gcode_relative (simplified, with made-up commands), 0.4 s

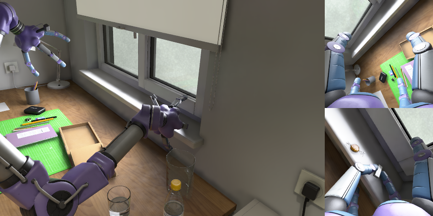R 776 -431 13, 88 1 -47, 1 -100 -1, 13, tips 0 -16 179, 119 0 176, 0 16 178, -116 0 177. L 659 208 237, 68 -7 -73, -24 -96 -14, 195, tips 0 110 179, 110 0 179, 0 -110 179, -110 0 179. Camera -98 -832 523, 80 44 -42, 50 -87 4

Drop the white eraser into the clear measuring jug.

T1 G91 G1 X-27.2 Y-3.1 Z28.9 A0.6 B1.9 C-1.5 S0.0
T1 M100 (thumb) 0.0 -2.2 1.6
T1 M100 (index) -2.8 0.0 1.1
T1 M100 (middle) 1.0 5.0 3.5
T1 M100 (ring) -1.9 0.0 0.1
